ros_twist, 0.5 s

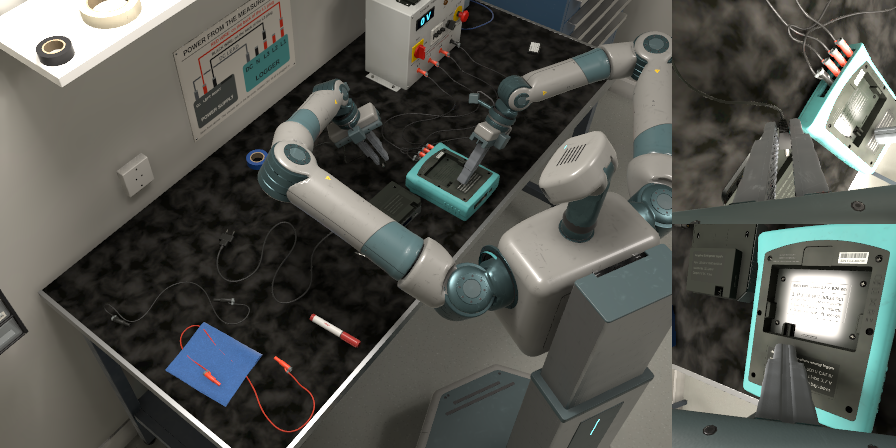R 477 -29 71, -8 51 -85, 38 -78 -50, 0. L 614 147 104, -14 -46 -88, -24 -84 48, 14. Base. Camera -600 790 1501, 59 -25 -77, -42 -91 -3

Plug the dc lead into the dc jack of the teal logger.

right_twist: {linear: {x: 0.000, y: 0.001, z: 0.000}, angular: {x: 0.00, y: 0.00, z: 0.00}}
right_gripper: {position: 0.000}
left_twist: {linear: {x: -0.022, y: -0.044, z: -0.038}, angular: {x: -0.23, y: -0.03, z: 1.07}}
left_gripper: {position: 0.000}
cmd_vel: {linear: {x: 0.000, y: 0.000}, angular: {z: 0.000}}
